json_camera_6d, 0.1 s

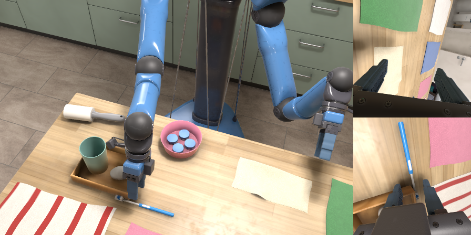R -119 212 1023, -9 85 52, -28 48 -83, 44. L 424 108 1008, -24 97 1, -26 -5 -96, 94. Camera 1863, 1 -64 -77
{"right": {"position": [-0.119, 0.212, 1.023], "rotation": [0.955, 0.222, -0.198, -0.284, 0.479, -0.830], "gripper": 0.044}, "left": {"position": [0.424, 0.108, 1.008], "rotation": [0.936, 0.231, -0.265, -0.260, -0.049, -0.964], "gripper": 0.094}}

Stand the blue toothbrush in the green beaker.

{"right": {"position": [-0.120, 0.218, 1.026], "rotation": [0.955, 0.222, -0.196, -0.282, 0.480, -0.831], "gripper": 0.035}, "left": {"position": [0.424, 0.108, 1.008], "rotation": [0.936, 0.231, -0.265, -0.260, -0.049, -0.964], "gripper": 0.094}}
